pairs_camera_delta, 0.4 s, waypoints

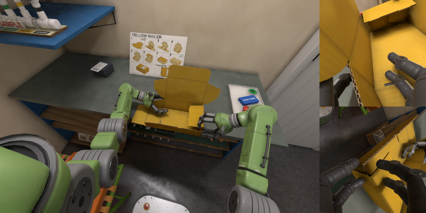R 213 105 670, -63 29 72, -54 -82 -15, 28, tips 20 -30 146, 18 14 140, -18 26 143, -18 -23 145. L 42 -3 815, 93 34 16, -27 90 -33, 50, tips 18 33 147, 18 -34 147, -18 -33 147, -18 31 147. Base. Head 14 50. Camera 1461, 0 -64 -77

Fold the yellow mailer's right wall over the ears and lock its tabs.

R: position x=+3 y=-11 z=+10 rotation rx=-8.8 ry=+7.8 rz=+20.5 grip=-1 thumb thumb_x=+0 thumb_y=+0 thumb_z=+0 index index_x=+0 index_y=+0 index_z=+0 middle middle_x=+0 middle_y=-3 middle_z=+0 ring ring_x=+0 ring_y=+1 ring_z=+0 | L: position x=+1 y=+5 z=+5 rotation rx=+0.1 ry=+0.2 rz=-0.3 grip=-15 thumb thumb_x=+0 thumb_y=+0 thumb_z=+0 index index_x=+0 index_y=+3 index_z=+0 middle middle_x=+0 middle_y=+0 middle_z=+0 ring ring_x=+0 ring_y=+1 ring_z=+0 | base forward=+0 left=+0 turn_left=-0.1 | head pan=-0.1 tilt=-0.1
